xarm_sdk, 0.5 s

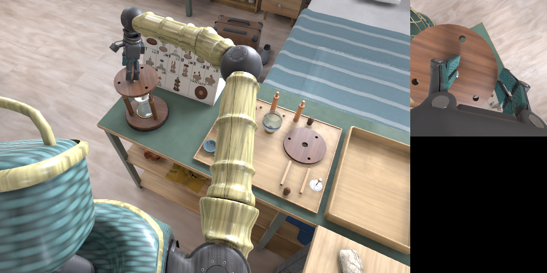R 860 145 250, -11 27 -96, 94 34 -1, 83. Camera 1 -215 1065, 54 3 -84, 3 -100 -2
arm.set_servo_cartesian([860.1, 144.6, 249.8, -179.4, -16.9, 109.6])
arm.set_gripper_position(630)

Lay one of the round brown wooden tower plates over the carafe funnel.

arm.set_servo_cartesian([859.9, 144.2, 228.0, -179.3, -16.8, 109.4])
arm.set_gripper_position(558)
